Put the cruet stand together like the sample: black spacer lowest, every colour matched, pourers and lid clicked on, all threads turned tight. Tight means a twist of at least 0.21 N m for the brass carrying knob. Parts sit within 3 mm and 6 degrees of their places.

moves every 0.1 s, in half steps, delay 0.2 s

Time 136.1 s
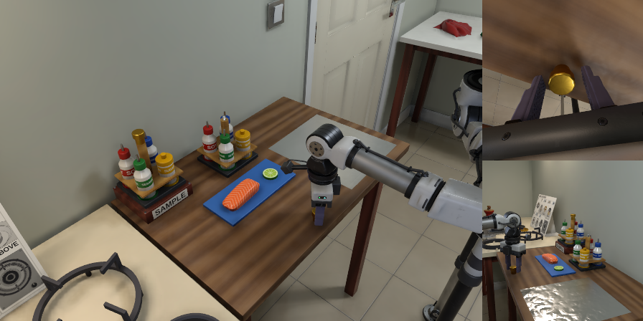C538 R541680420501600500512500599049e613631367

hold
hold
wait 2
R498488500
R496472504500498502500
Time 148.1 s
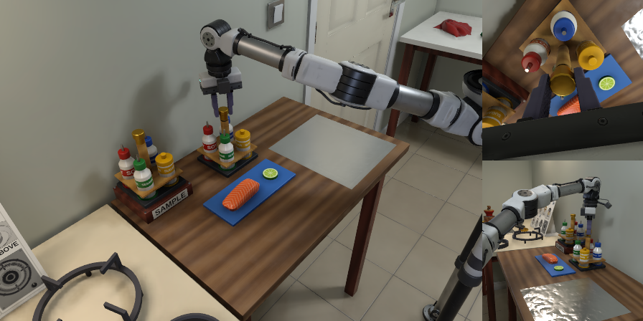C538 R480642488500600501598499519031e558602449

R500502500500606498500e500502500
R500502500500606498500
R500502500500606498500
R500502500500604498500
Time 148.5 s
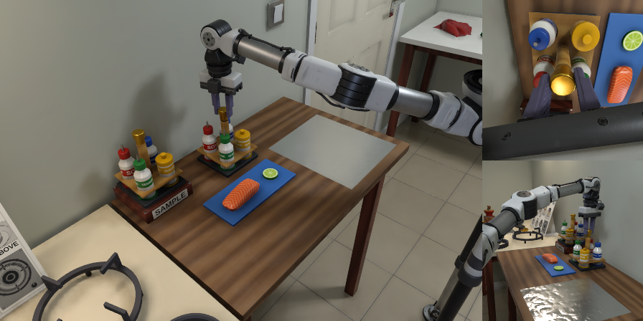C538 R480642488500600501583500444031e558603448

R500502500500604498500e498502506
R498502500498606498500
R498502500498606500500
R498502502500606500500
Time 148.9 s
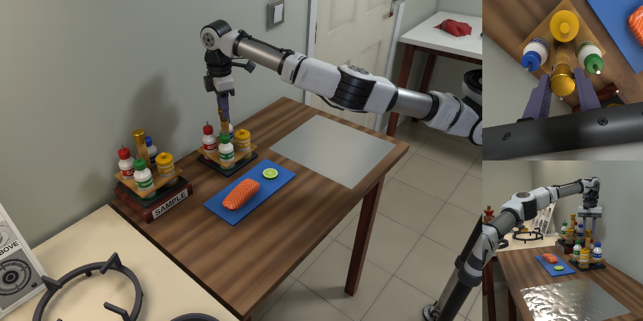C538 R480642488500600501520501402031e558604447

R498502502500606500500e500500502
R498502502500606500500
R498502502500606500500
R500502502500606500500
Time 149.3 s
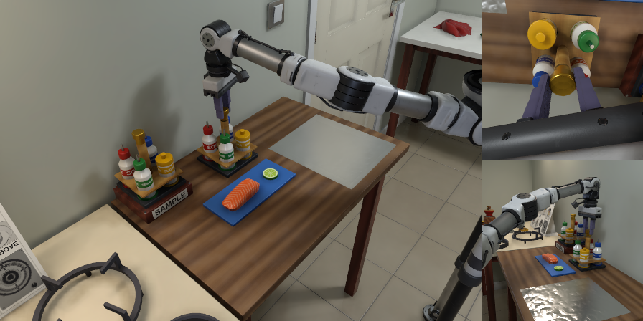C538 R480642488501600501454501411031e557605448

R500502502500606500500e500502500
R500502502500606500500
R500502502500606500500
R500502502500606500500e496502500
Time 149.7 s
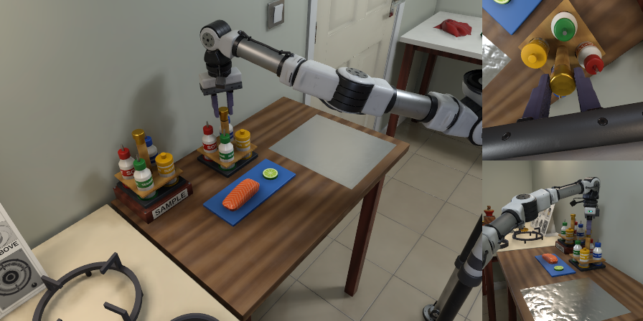C538 R480642488501600501402501479031e557606448

R500502502500606500500
R500502502500606498500
R500502502500606498500e500502504
R500502502500606500500
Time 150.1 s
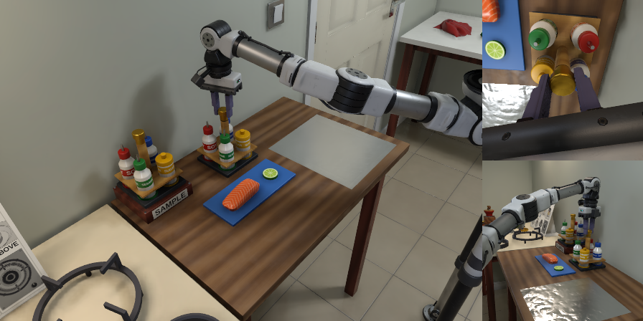C538 R480642488500600501415500553031e557607447

R502502502500606498500
R502502502500604498500
R502502502500598498500e500500504
R502502502500564498500
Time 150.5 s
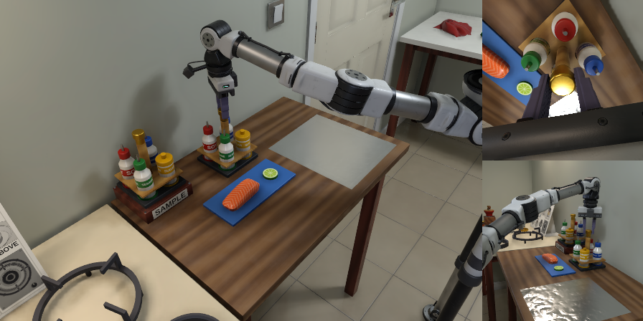C538 R480642488500600501477499597031e557607447

hold
hold
hold
R502502502500500500511
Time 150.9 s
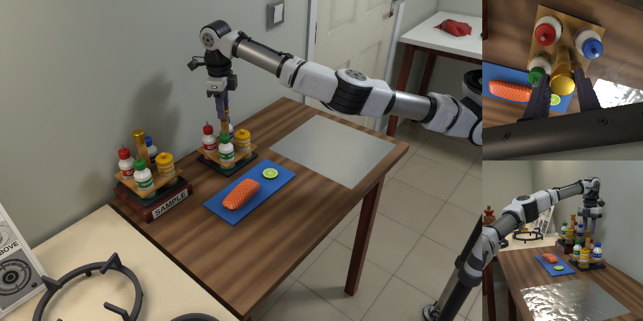C538 R480642488500600501524499597031e557607448

hold
hold
hold
R500500500
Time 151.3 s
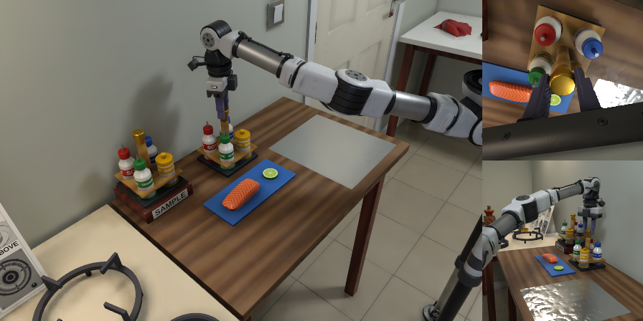C538 R480642488500600501525499597032e557607447

hold
R500500498500476500500
R500500500500432500500
R500500500500402500500
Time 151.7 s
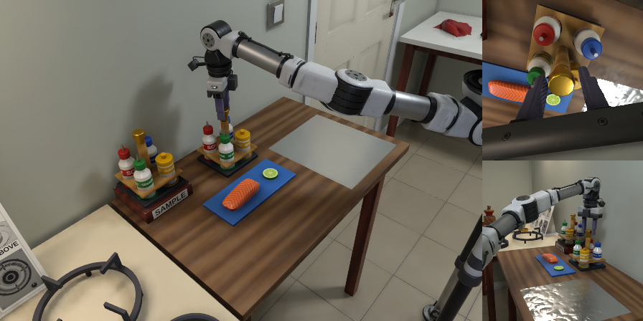C538 R480642489500600501524499597042e557607448

R500500500500394500500e500494502
R500500500500392500500
R500498500498390500500
R500500500500392500500e502494502
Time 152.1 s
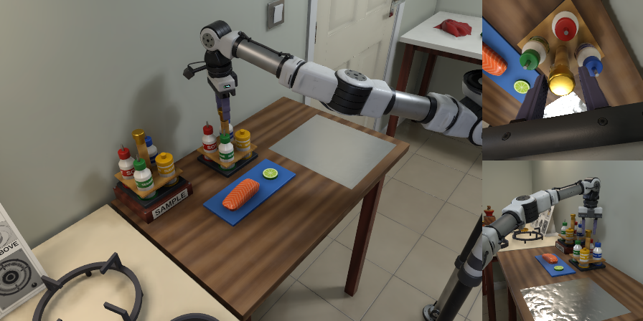C538 R480643488501600501455499589042e557607448

R500500500500392500500
R500500498500392500500
R500500500500392500500
R500502500498392500500e502492502
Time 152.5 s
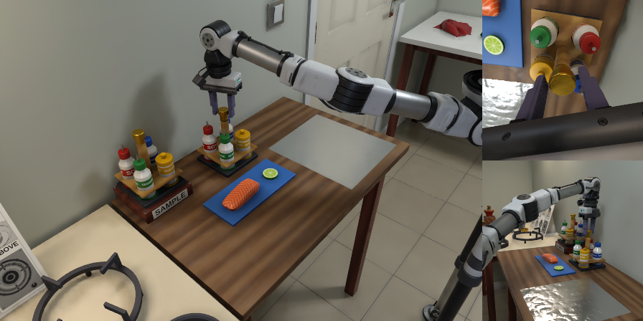C538 R480642488501600501404500530042e557606448

R500500500498392500500
R500498500500392502500
R500500500500392502500
R500500500500392500500e502494502
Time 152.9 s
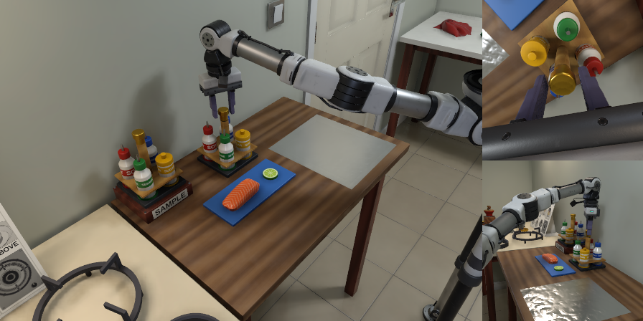C538 R480642488501600501412501452042e557605448

R500500500500390500500
R500500500500390500500
R500500500500392500500e504496500
R500500500500392500500
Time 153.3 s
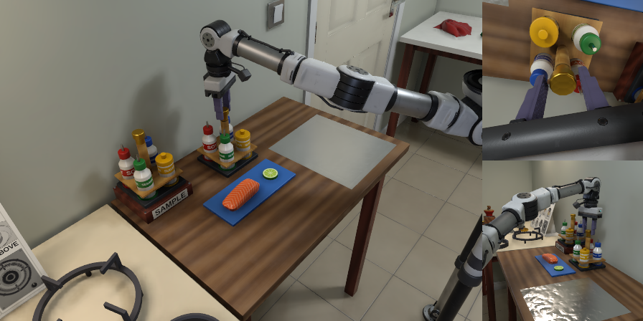C538 R480642488501600501473501404042e557605448

R500498500500392502500
R500500500500392502500e500490500
R500500500500392500500
R500500500500392500500
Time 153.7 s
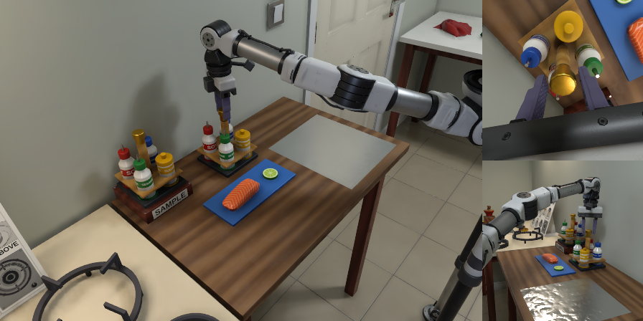C538 R480642488500600501550500414042e558604448

R500500500500392500500
R500500500500392500500e504492502
R500500500500392502500
R500498500500392502500
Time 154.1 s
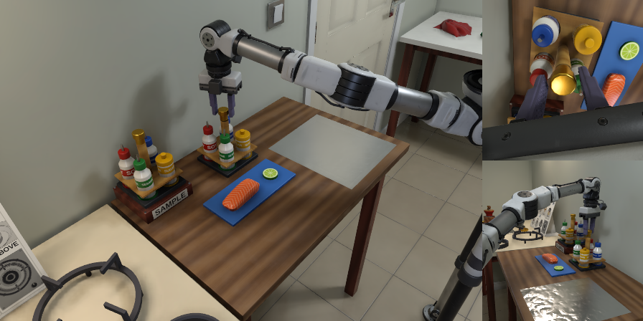C538 R480642488501600501594499466042e558603448

R500500500500392500500
R500500500500414500500e502494504
R500500500500458500500
hold
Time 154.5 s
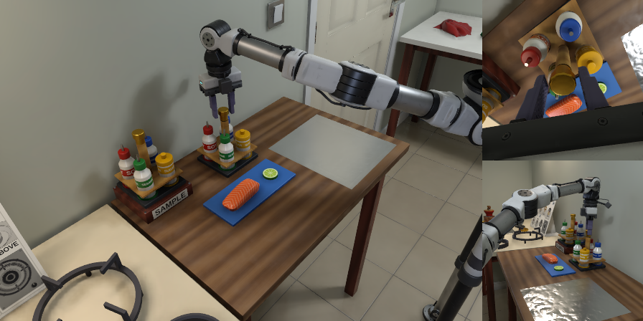C538 R480642488501600501586499551042e558602449

hold
R500502500500500500480
hold
hold
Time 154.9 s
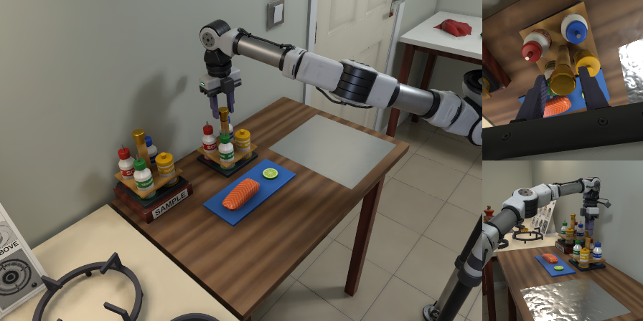C538 R480642488501600501580499559042e559601449

hold
hold
hold
R500500500500508500500
R500502500500524500500
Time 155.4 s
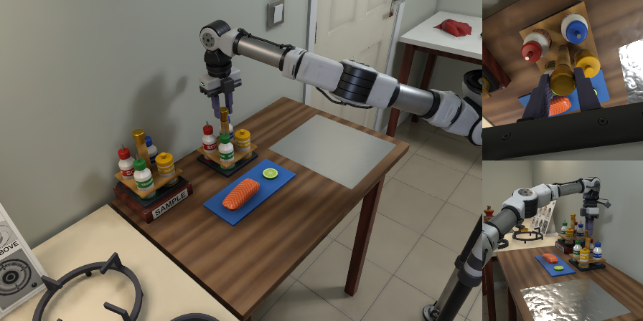C538 R480642488501600501580499560031e559601449

R500502500500550500500
R500502500500578500500
R500502500500598500500e500502496
R500502500500604500500
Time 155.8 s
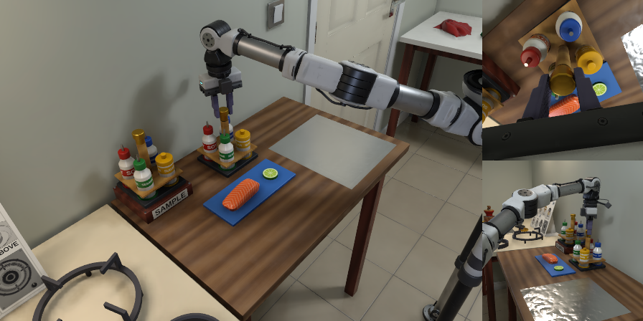C538 R480642488501600501593499537031e558602449

R500502500500606500500
R500502500500606498500
R500502500500606498500e498502504
R500502500500606498500
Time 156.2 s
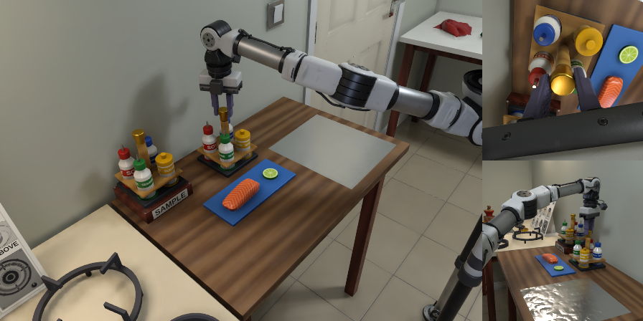C538 R480642488500600501592500462031e558603448

R500502500500606498500
R500502500500604498500
R500502500500604498500e500502504
R500502502500606500500
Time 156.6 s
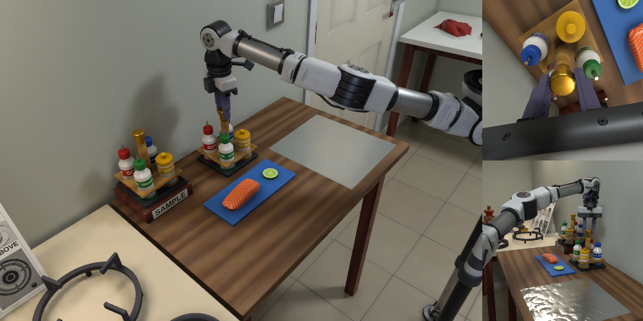C538 R480642488500600501539501408031e558604447

R500502502500606500500
R500502502500606500500
R500502502500606500500e500500500
R500502502500606500500
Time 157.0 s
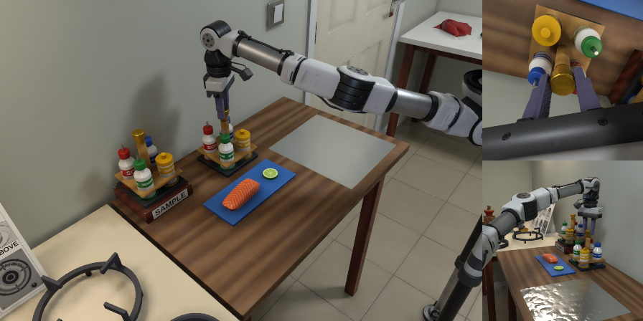C538 R480642488501600501464501407031e557605448

R500502502500606500500
R500502502500606500500
R500502502500606500500e498502500
R500502502500606500500
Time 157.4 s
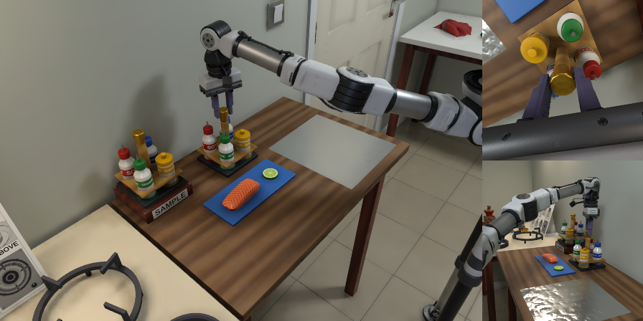C538 R480642488501600501413501451031e557606447

R500502502500606500500
R500502502500606498500e500502504
R500502502500606500500
R500502502500606500500
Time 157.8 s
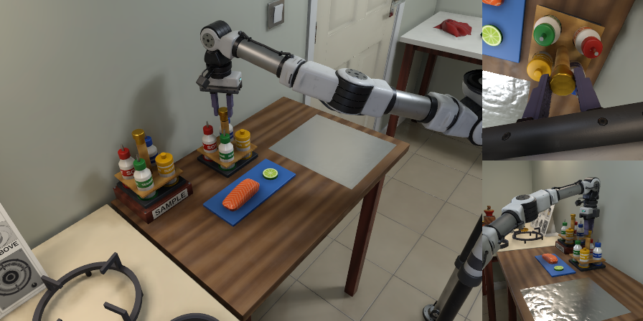C538 R480642488500600501406500535031e557607447

R500502502500604498500
R500502502500604498500e502500506
R500502502500606500500
R500502502500606500500
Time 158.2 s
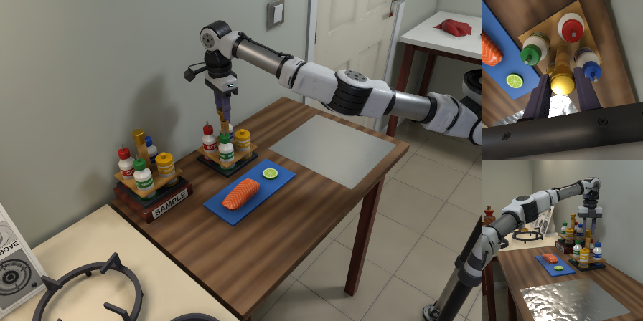C538 R480643488500600501457499590031e557608447

R500502502500584500500
R500502502500542500500
hold
hold
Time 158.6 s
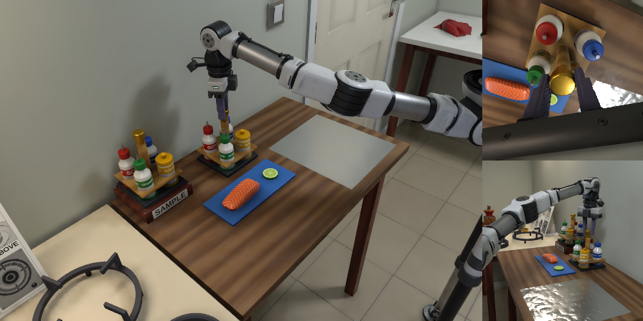C538 R480643488500600501522499598031e557608447

R500502502498500500511
hold
hold
hold
R500498498500492500500
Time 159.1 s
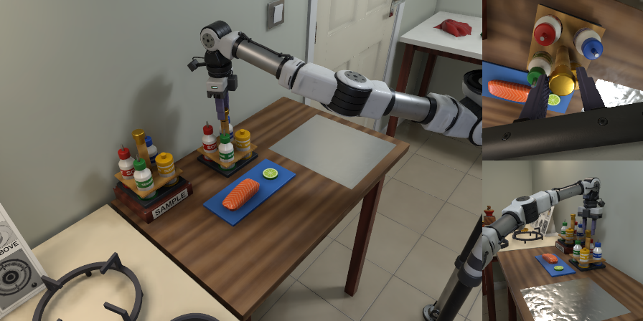C538 R480643488500600501524499597041e557608447

R500498498500454500500e502494500
R500500500500414500500
R500500500500396500500
R500500500500394500500e502496500
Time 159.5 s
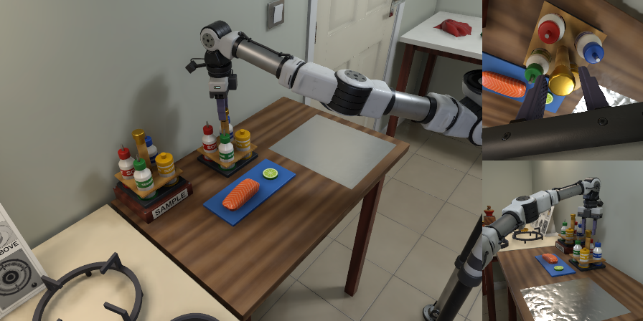C538 R480643488501600501501499600042e557608448

R500500500500392500500
R500500500500392500500
R500500500500392500500e502494500
R500500500498392500500
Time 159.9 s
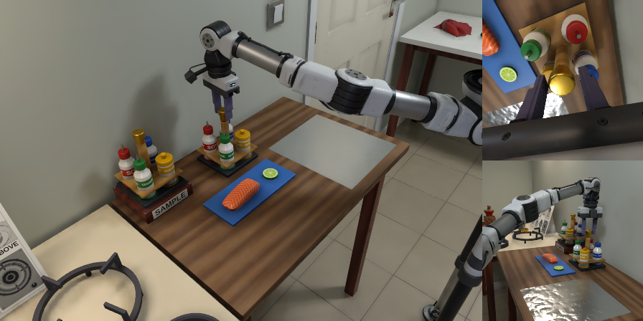C538 R480643488501600501430500571042e557607448

R500498498498392500500
R500500500500392502500
R500500500500392502500e502494496
R500500500500392500500
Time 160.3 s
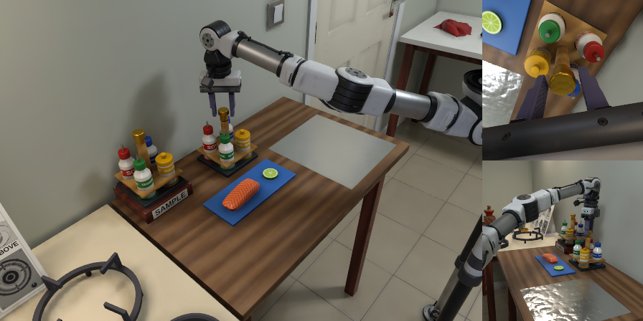C538 R480643488501600501400501500042e557607448

R500500500500392500500
R500502500500392500500e502494500
R500500500500392500500
R500498500500392500500
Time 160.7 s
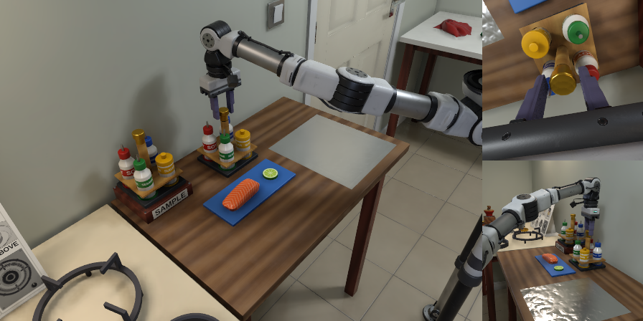C538 R480643488501600501430501428042e557606448

R500500500500392500500e502494502
R500500500500392500500
R500498500500392502500
R500500500500392502500
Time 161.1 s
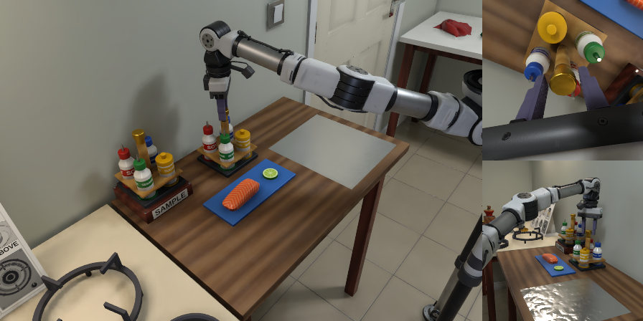C538 R480643488501600501503501400042e558605448

R500500500500392500500e502492502
R500500500500392500500
R500500500500392500500
R500502500500392500500e504494502
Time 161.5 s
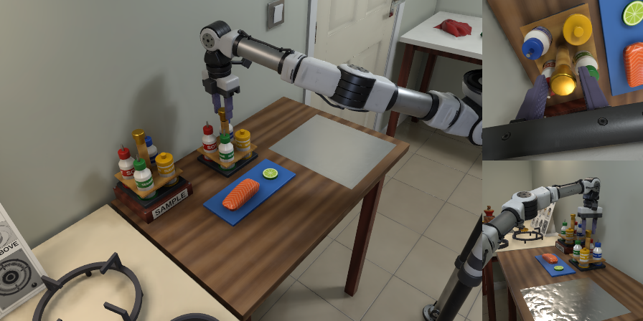C538 R480643488501600501573500432042e558604448

R500500500500392500500
R500498500500392502500
R500498500500392502500
R500500500500400500500e504494502
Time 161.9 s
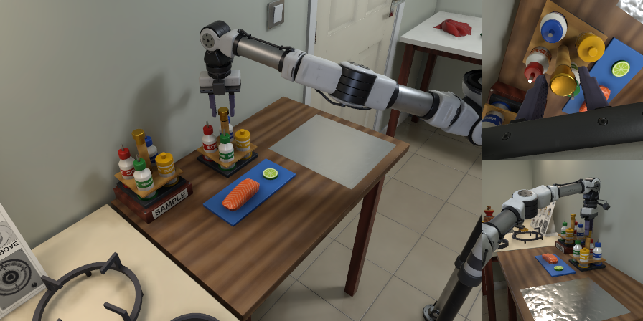C538 R480643488501600501600499495042e558603449

R500500500500436500500
R500500500500476500500
hold
R500500500500500500480
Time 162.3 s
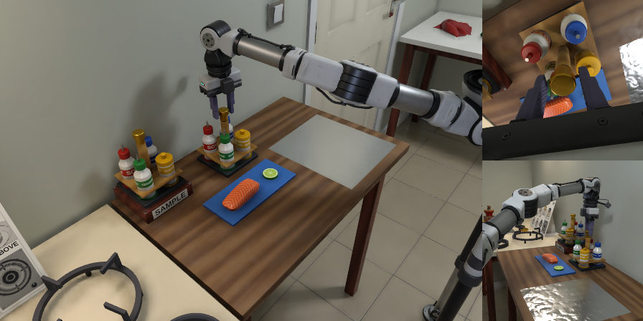C538 R480643489501600501582499558042e559602449

R500500500
hold
hold
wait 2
R500500500500502500500
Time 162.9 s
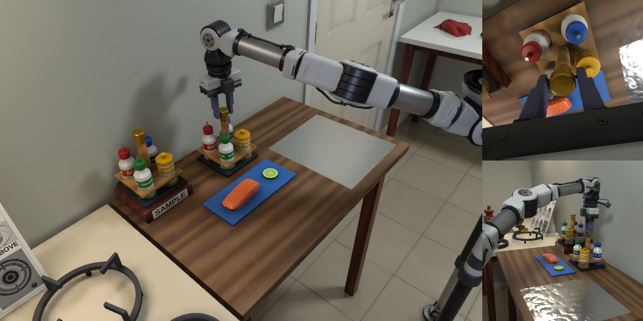C538 R480643488501600501581499559032e559602449

R500502500500516500500
R500502500500534500500
R500502500500564500500
R500502500500590500500
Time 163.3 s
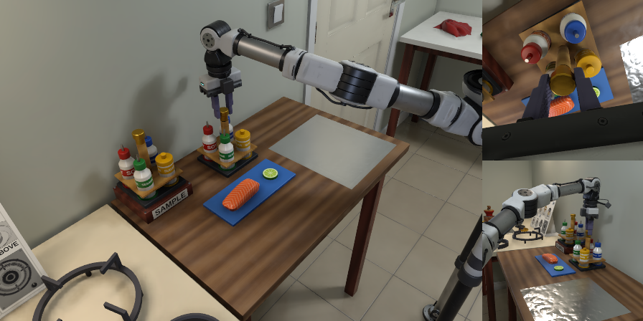C538 R480643488501600501585499553031e559602448

R500502500500604500500e498502498
R500502500500606498500
R500502500500606498500
R500502500500606498500e498504502
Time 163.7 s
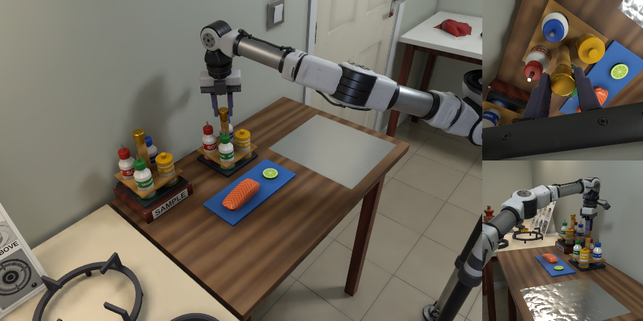C538 R480643488500600501599500490031e558603448

R500502500500606498500
R500502500500606498500
R500502500500606498500
R500502500498604498500e498502506
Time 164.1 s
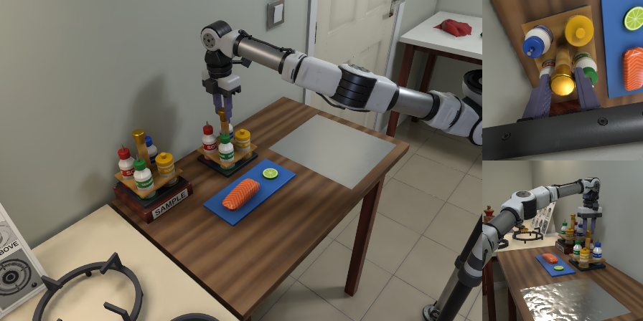C538 R480643488500600501563501423031e558604447

R500502500498604500500
R498502500498606500500
R498502500498606500500e498504506
R498502502498606500500
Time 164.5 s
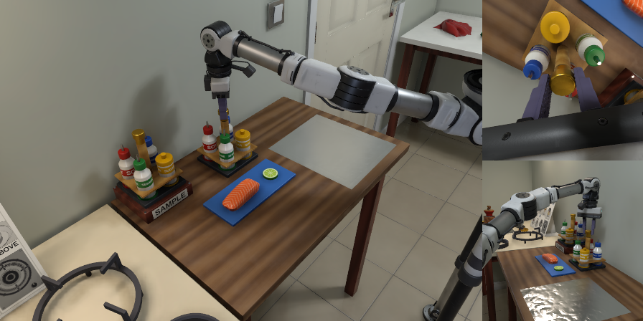C538 R480643488500600501491501400031e558605447

R500502502498606500500
R500502502500606500500e500500500
R500502502500606500500
R500502502500606500500
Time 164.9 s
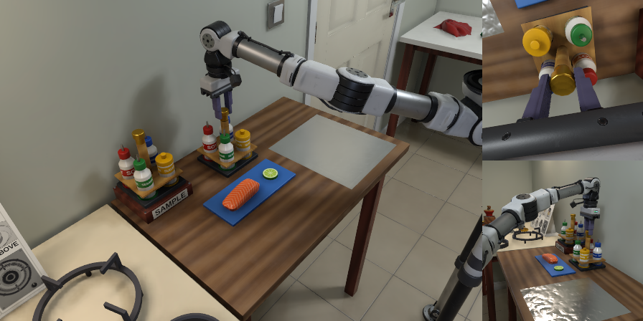C538 R480643488501600501424501435031e557606447

R500502502500606500500
R500502502500606500500e500500498
R500502502500606500500
R500502502500606500500
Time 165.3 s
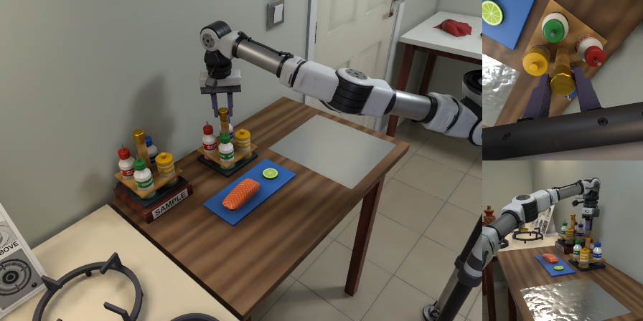C538 R480643488501600501400501507031e557607447

R500502502500606500500
R500502502500606498500e500502504
R500502502500606498500
R500502502500606498500
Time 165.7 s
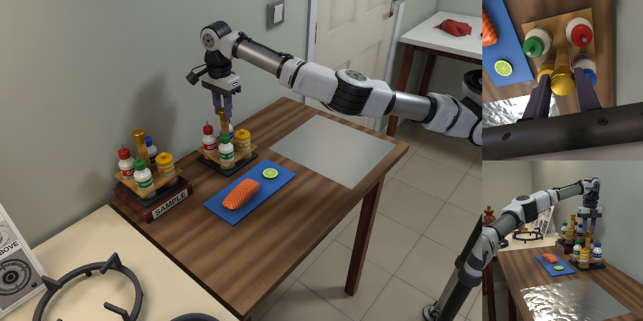C538 R480643488500600501434500575031e557607447

R502502502500606498500e500502502
R502502502500598498500
R502502502500562500500
hold
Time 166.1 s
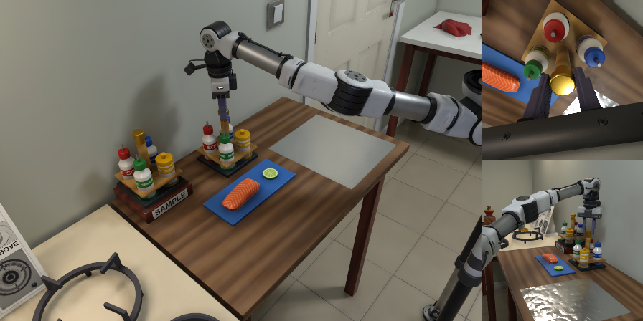C538 R480643488500600501506499600031e557608447

R502502502500504500500
hold
R500500500
hold
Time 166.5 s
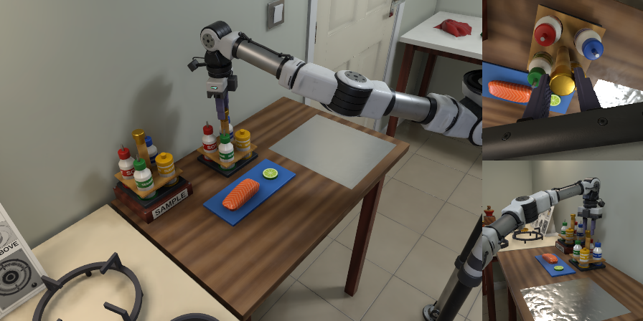C538 R480643488500600501524499597031e557608447

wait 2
R500500500500498500511
R500500502
R500502502
R502502502500500498500
R500500500500498498500
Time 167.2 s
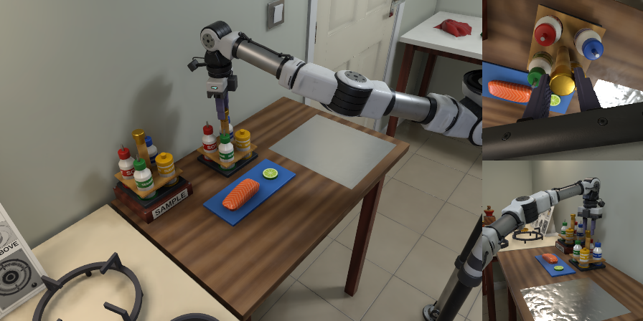C538 R480643488500600501523499597031e557608447

R500500500500464500500
R500500500498422502500
R500500500498398500500e502498502
R500500500500394500500
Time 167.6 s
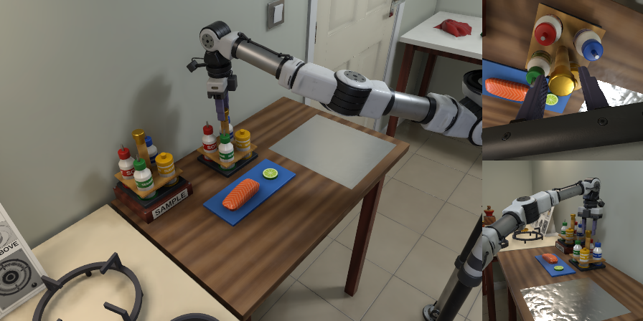C538 R480643489501600501514499599042e557608448

R500500500500392502500
R500500500500392500500e504494500
R500500500500392500500
R500498500500392500500
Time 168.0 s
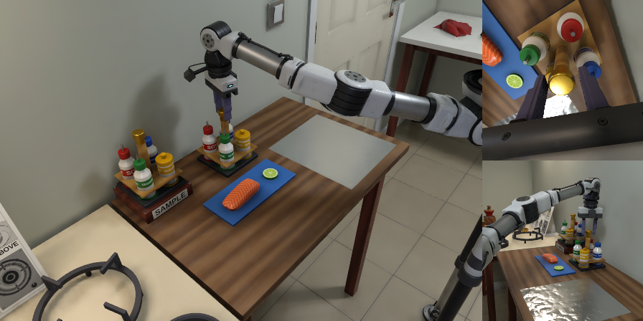C538 R480643489500600501441500581042e557608447

R500500500500392500500
R500500498500392500500e502494500
R500500500500392500500
R500498500498392502500
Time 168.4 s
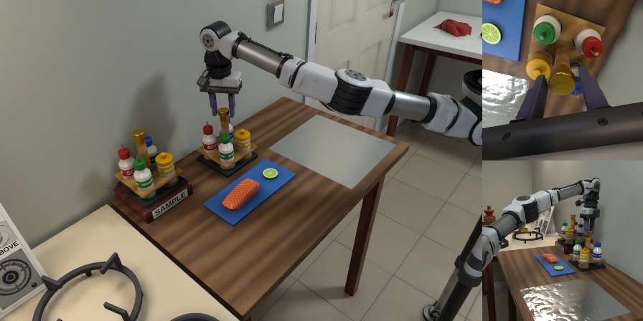C538 R480643488501600501401501514042e557608448

R500500500498392500500e504496500
R500502500500392500500
R500500500500392500500
R500500500500392500500e502494502
